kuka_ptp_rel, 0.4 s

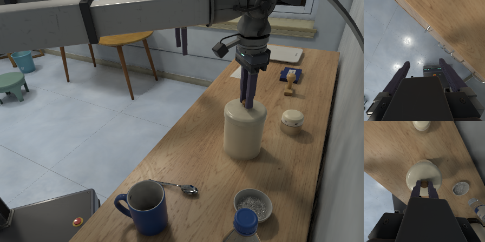R joints 6 200 200 0 -90 -6, 844 -257 165, 0 0 -100, 0 -100 0, 19. L joints 0 159 184 0 -90 0, 792 170 165, 0 0 -100, 0 -100 0, 80. Torso joints 713. Camera 553 -757 530, 18 78 -60, 96 -27 -6

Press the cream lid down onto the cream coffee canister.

R: PTP_REL {A1 -0.08, A2 -0.9, A3 -0.9, A4 -0.18, A5 0.18, A6 0.06}
R: GRIP(43.8)
L: PTP_REL {A1 0.03, A2 -0.5, A3 -0.5, A4 0.02, A5 0.05, A6 -0.02}
